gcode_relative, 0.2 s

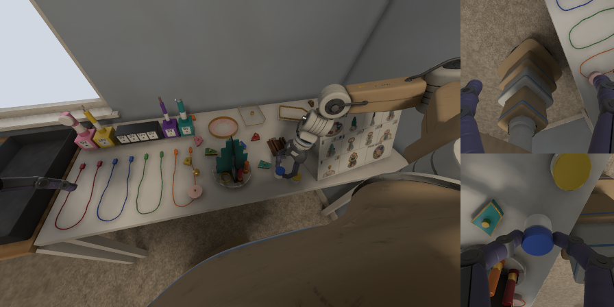R 282 -380 73, 3 22 -98, -99 12 -1, 31, tips 0 -23 146, 0 24 146. L 309 228 321, 0 0 -100, 76 -65 0, 126, tips 0 75 146, 0 -74 147. Base. Head -29 52. Camera 84 -38 609, 54 -30 -79, -48 -88 0

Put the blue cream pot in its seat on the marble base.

T1 G91 G1 X40.9 Y-8.9 Z11.7 A-0.2 B0.4 C6.7 S15.5
T2 G91 G1 X0.6 Y0.1 Z-0.2
